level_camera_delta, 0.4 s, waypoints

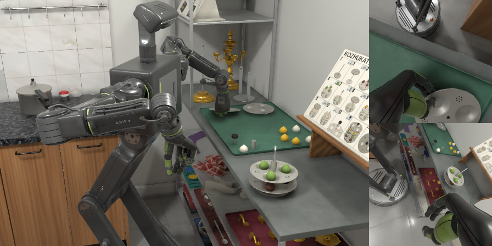R -38 577 1064, -14 97 -18, 58 23 78, 18, tips 15 31 124, 23 63 126, 6 63 125, -10 40 66, -21 39 60. L 187 757 2054, 21 64 74, 18 -77 62, 0, tips 15 -44 121, 23 -55 124, 5 -56 123, -10 -40 59, -21 -39 53. Base. Camera 800, 0 37 93, 100 1 0

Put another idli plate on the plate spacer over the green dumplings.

R500500500500500500499t500501500m500500500r500500500l500500500 L494474482527500493500t503480491i498512496m500511495r500498498l500499499 B500500500
